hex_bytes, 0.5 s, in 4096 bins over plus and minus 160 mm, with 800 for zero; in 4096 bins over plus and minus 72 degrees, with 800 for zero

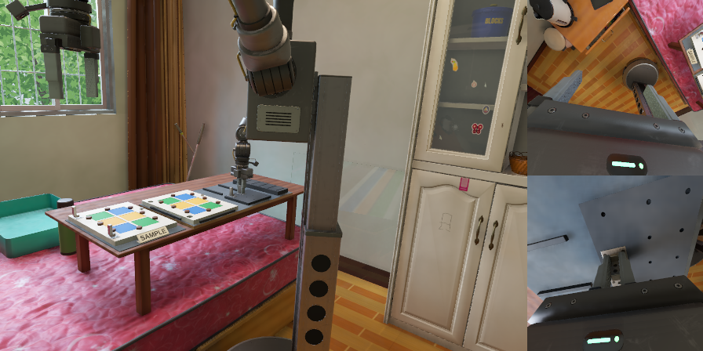R -88 514 1767, 0 100 0, 78 0 -62, 15. L -345 25 688, 0 100 0, 4 0 100, 110. Base. Camera 1337, 1 24 97, 100 -5 0

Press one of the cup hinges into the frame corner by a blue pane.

7E08095F7800800800FFF800800800800800800000800800800
